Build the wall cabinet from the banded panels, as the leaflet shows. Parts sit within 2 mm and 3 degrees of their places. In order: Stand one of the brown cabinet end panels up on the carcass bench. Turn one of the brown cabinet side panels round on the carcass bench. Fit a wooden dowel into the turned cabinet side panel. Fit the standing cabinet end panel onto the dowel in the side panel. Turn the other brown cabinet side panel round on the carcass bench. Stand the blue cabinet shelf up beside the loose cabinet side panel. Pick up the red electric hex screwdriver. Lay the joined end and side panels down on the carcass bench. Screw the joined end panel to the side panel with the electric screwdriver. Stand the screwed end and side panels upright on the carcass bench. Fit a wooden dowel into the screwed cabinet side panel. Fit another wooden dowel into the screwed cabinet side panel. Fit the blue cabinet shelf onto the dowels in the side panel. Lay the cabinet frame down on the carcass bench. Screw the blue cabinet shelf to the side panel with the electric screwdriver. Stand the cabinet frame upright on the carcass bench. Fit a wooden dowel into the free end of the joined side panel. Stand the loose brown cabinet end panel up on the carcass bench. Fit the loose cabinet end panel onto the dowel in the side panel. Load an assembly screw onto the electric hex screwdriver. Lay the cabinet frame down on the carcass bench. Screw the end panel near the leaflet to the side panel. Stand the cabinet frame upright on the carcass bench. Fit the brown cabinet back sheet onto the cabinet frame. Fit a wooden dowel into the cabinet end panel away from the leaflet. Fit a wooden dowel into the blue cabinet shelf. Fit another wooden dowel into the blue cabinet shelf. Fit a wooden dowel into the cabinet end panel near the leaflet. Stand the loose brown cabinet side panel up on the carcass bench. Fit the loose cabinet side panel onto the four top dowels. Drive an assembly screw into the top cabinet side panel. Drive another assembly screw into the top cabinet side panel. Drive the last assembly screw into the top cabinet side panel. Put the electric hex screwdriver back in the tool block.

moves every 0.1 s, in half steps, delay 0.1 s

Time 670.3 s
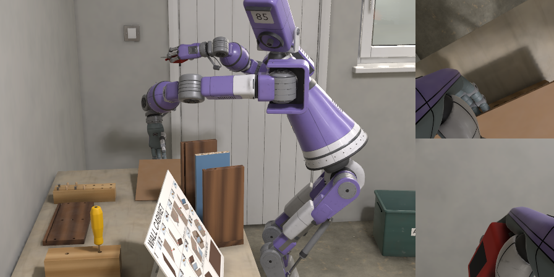C517 R464602870445534576417484447033t498522621i524565624m506574626r486567622e559622891 L456676761518542411506409458040t515481624i521426625m504426625r488425622e485606738

L505474484502522504500
L502462478513512502500
L502456474521504500500r500500501
L502452470525500500500
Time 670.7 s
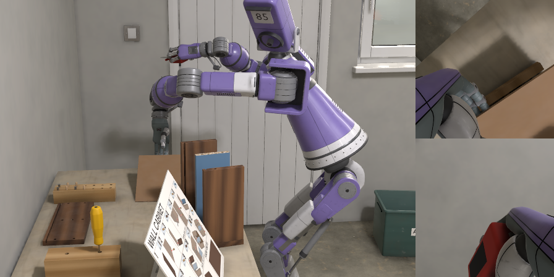C517 R464602871445534576417484447033t498522621i524565624m506574626r486567622e559622891 L457670758502544410502410456040t515481624i521426625m504426625r488426621e484599730

L501454468525498500500
L501456465525498500500e509468425
L502460462525500500500e514468422
L502462458525500500500m501500500e520482419
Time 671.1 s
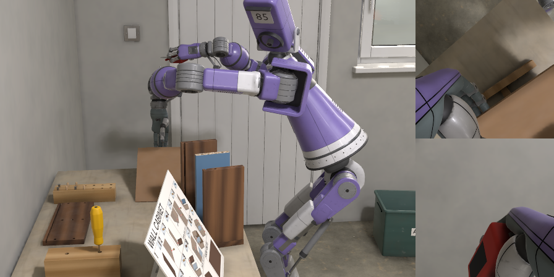C517 R464602871445534576417484447033t498522621i524565624m506574626r486567622e559622891 L457660751502561421502421439040t515481624i521425625m504426625r488425622e485591712

L501466456525500500500e523490421
L500470454525500500500
L500470454525498500500
L501472452525498500500m499500500
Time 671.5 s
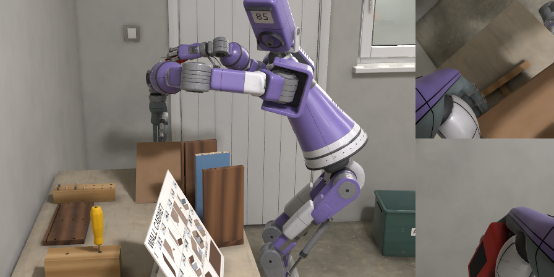C517 R464602870445534576417484447033t498522621i524565624m506574626r486567622e559622891 L457653742501575434502434425040t515481624i521425625m505425625r488426622e490588694

L502476449525500500500
L501478447525500500500
L502482449523500501500
L503486455521500500500
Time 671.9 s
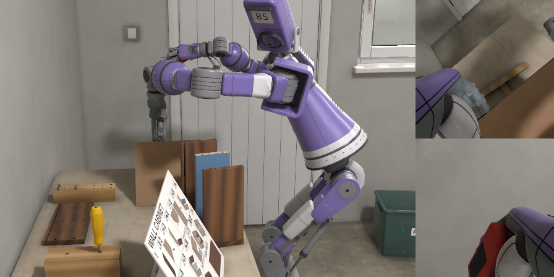C517 R464602870445534576417484447033t498522621i524565624m506574626r486567622e559622891 L457648732501587450502450413040t515481624i521425625m504425625r488426622e499590677

L501488465518500499500
L500494479
hold
hold
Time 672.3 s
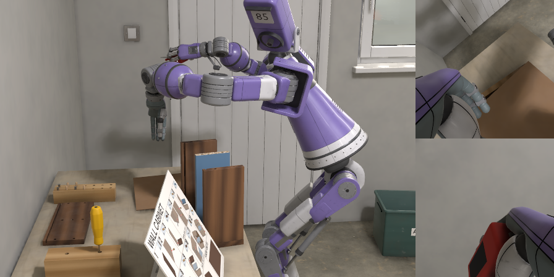C517 R464602870445534576417484447033t498522621i524565624m506574626r486567622e559622891 L458646725500592462503462408040t515481624i521426625m504425625r488426622e506592669

hold
hold
hold
B502504496
B505511488
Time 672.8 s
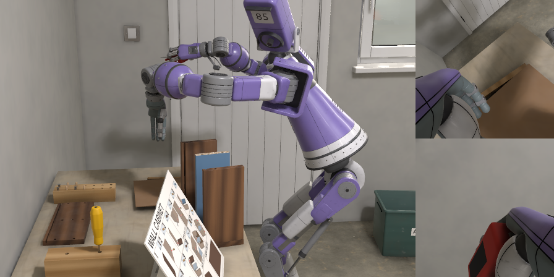C517 R464602870445534576417484447033t498522621i524565624m506574626r486567622e559622891 L458646725501592461503461408040t515481624i521426625m504425625r488426622e506592669

B508519481
B511525475
B513529471
B514531470
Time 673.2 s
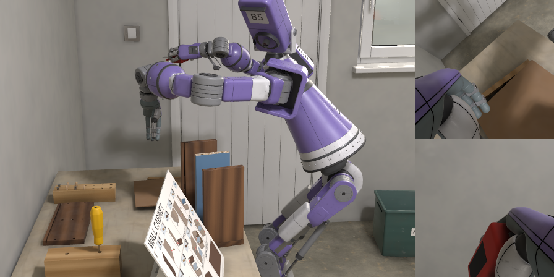C517 R466602870449534579414483451033t498522621i524565624m506574626r486567622e561622886 L451646725499592461498461408040t515481624i521426625m504425625r488426622e497592667

B513529471
B512526474
B509520479
B506514486
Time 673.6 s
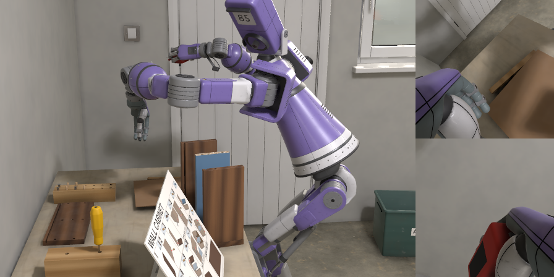C517 R467602869456534583410484459033t498522621i524565624m506574626r486567622e564622876 L439646725495592462489461408040t515481624i521426625m504425625r488426622e480592664

hold
hold
hold
hold
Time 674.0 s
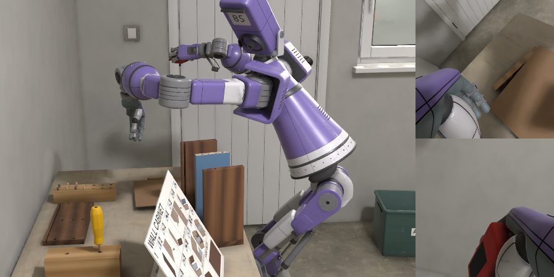C517 R467602869458534584409484461033t498522621i524565624m506574626r486567622e564622874 L436646726494592462487461409040t515481624i521426625m504425625r488426622e475592663

hold
hold
hold
hold
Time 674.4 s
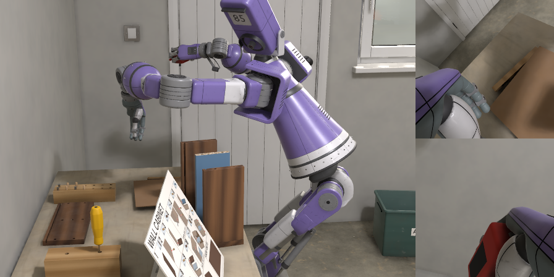C517 R468602869458534584409484461033t498522621i524565624m506574626r486567622e564622874 L437646726494592462487461409040t515481624i521426625m504425625r488426622e475592663

L505510483499500496500
L508522465501500492500
L512532450502498486500
L516540442502498483500
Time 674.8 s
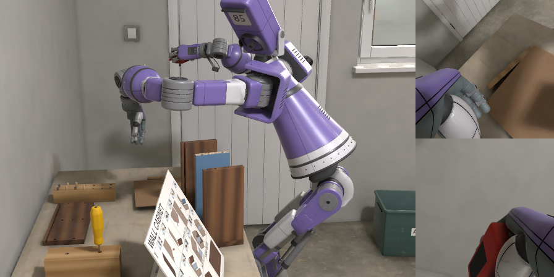C517 R467602869458534584409484461033t498522621i524565624m506574626r486567622e564622874 L438649721498592462486462409040t515481624i521426625m504425625r488426622e477594661

L518544435501498482500
L517544434499498483500
Rt512548480r502492498 L515544435499498483500
L516542436501498482500
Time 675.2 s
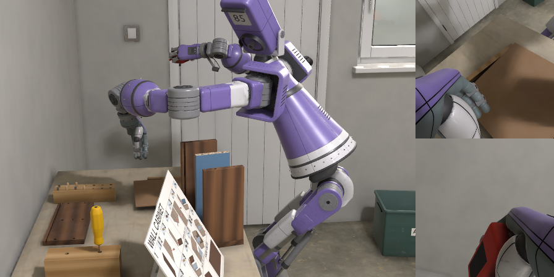C517 R468602869458534584409484461033t498522621i524565624m506574626r486567622e564622874 L442659707511592463482465408040t515481624i521426625m504425625r488426622e482599654

L518542435501498482500
L518544435501498482500
L517544434501498482500e510508490
L517544434501498482500
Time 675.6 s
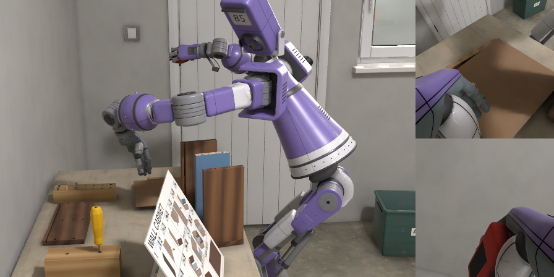C517 R468602869458534584409484461033t498522621i524565624m506574626r486567622e564622874 L447668693525590464479469407040t515481624i521426625m504425625r488426622e486603650

L515542438499498483500
L516542439499498483500
L513532455500500487500
L508520471499500493500
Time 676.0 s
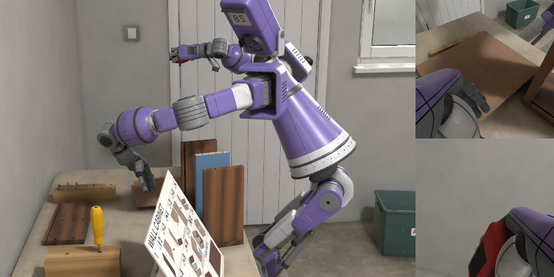C517 R468602869458534584409484461033t498522621i524565624m506574626r486567622e564622874 L450677679537586465476472407040t515481624i521426625m504425625r488426622e487605649

L503510485500500497500
hold
hold
hold
L500518500
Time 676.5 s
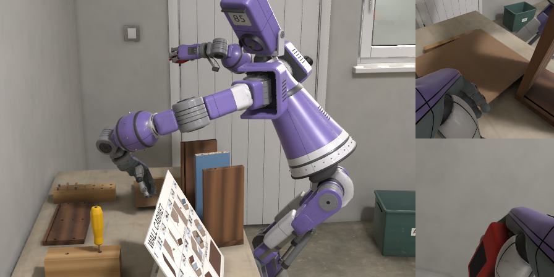C517 R468602869458534584409484461033t498522621i524565624m506574626r486567622e564622874 L451679676539585465476473407040t515481624i521426625m504425625r488426622e487607649

L500534500
L500542500
L501542502
L502530509
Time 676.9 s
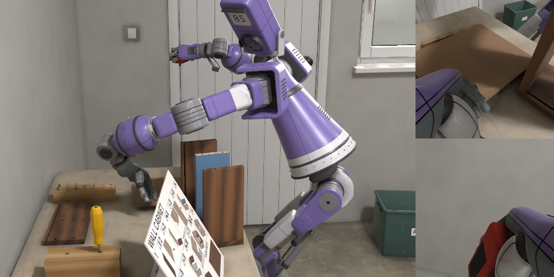C517 R468602869458534584409484461033t498522621i524565624m506574626r486567622e564622874 L451685676539585465476473407040t515481624i521426625m504425625r488426622e486609650

Rt510548479 L505516516
L506508521
L507502525r500499500
L505500526
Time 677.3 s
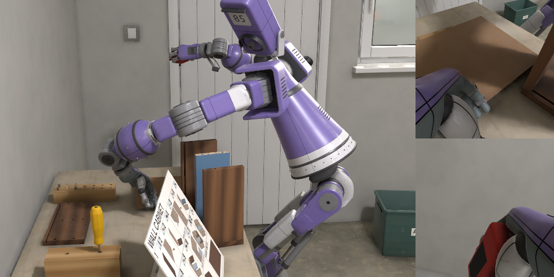C517 R468602869458534584409484461033t498522621i524565624m506574626r486567622e564622874 L452690679539585465476473407040t515481624i521426625m504425625r488426622e484611652

L505498526
L505500526r499498500e491496507
L507500528
L507500525
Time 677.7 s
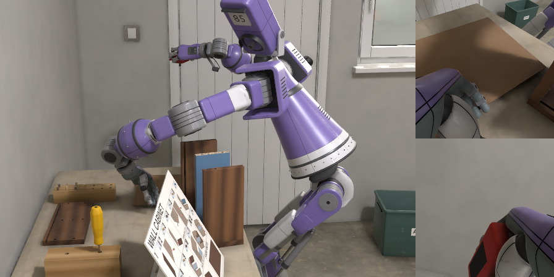C517 R468602869458534584409484461033t498522621i524565624m506574626r486567622e564622874 L453690685539585465476473407040t515481624i521426625m504425625r488426622e483610653

L507500522
L504500512r500497500
L501500504
hold
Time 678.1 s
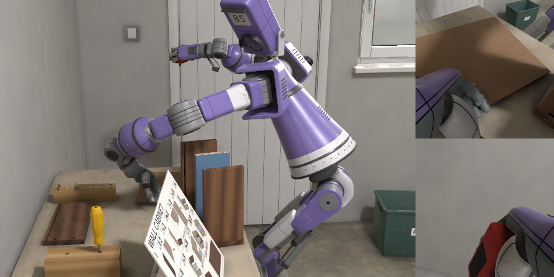C517 R468602869458534584409484461033t498522621i524565624m506574626r486567622e564622874 L454690690539585465476473407040t515481624i521426625m504425625r487426621e483610653

hold
L505500509
L509502518
L509502521499500498500
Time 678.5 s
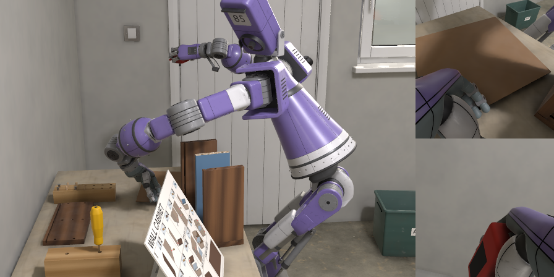C517 R468602869458534584409484461033t498522621i524565624m506574626r486567622e564622874 L455690691539585465476473407040t515481624i521426625m504425625r487425621e483610653

L509502521r501497500
L507502522
L509502521
L507500515
